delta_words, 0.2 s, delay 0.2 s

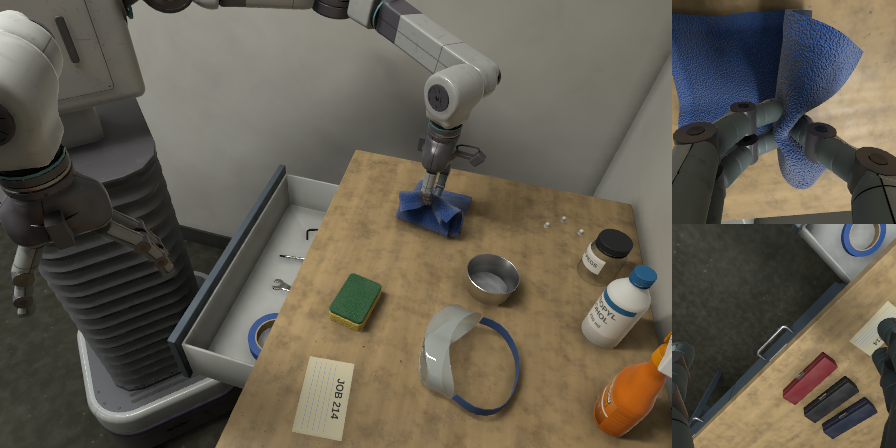R -263 430 330, 0 100 0, 89 0 46, 126, tips 0 -75 146, 12 74 147, -12 74 147. L 205 642 721, 0 100 0, -46 0 -89, 2, tips 0 12 145, 12 -8 146, -12 -8 146. Camera 890, 1 71 70, 100 -2 0

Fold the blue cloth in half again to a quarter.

R right 0 L right 2 away 6 tipaway 0 close 2t500474485i500521489m500520490
